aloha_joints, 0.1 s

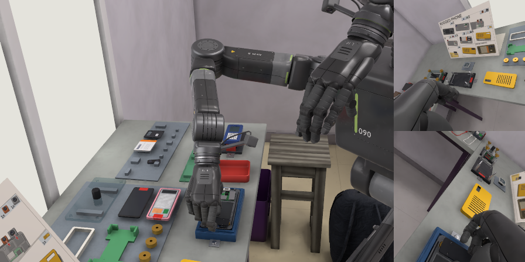R joints 111 50 -113 111 85 -39 21, 491 -127 30, -4 4 -100, 71 70 0, 17, tips 17 24 106, 17 69 108, 6 44 73, -10 41 63, -22 40 57. L joints 137 35 -79 110 97 -101 76, 397 96 343, 0 0 -100, -100 0 0, 96, tips 15 12 123, 21 -106 124, 4 -106 125, -13 -107 122, -28 -104 102. Torso joints 217. Base. Camera 915 527 660, -46 -77 -45, -84 54 -7
[2.384, 0.607, -1.374, 1.918, 1.689, -1.769, 1.327, 1.00, 0.015, 0.012, 0.123, 0.021, -0.106, 0.124, 0.004, -0.106, 0.125, -0.013, -0.107, 0.122, -0.028, -0.104, 0.102, 1.930, 0.864, -1.972, 1.934, 1.480, -0.680, 0.366, 0.18, 0.017, 0.024, 0.106, 0.017, 0.069, 0.108, 0.006, 0.044, 0.073, -0.010, 0.041, 0.063, -0.022, 0.040, 0.057, 0.217, 0.000, 0.000, 0.000]

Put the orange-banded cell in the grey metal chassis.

[2.384, 0.607, -1.374, 1.918, 1.689, -1.769, 1.327, 1.00, 0.015, 0.012, 0.123, 0.021, -0.106, 0.124, 0.004, -0.106, 0.125, -0.013, -0.107, 0.122, -0.028, -0.104, 0.102, 1.942, 0.868, -1.965, 1.937, 1.492, -0.693, 0.366, 0.18, 0.017, 0.024, 0.106, 0.018, 0.069, 0.108, 0.007, 0.044, 0.073, -0.010, 0.041, 0.065, -0.022, 0.040, 0.058, 0.217, 0.000, 0.000, 0.000]
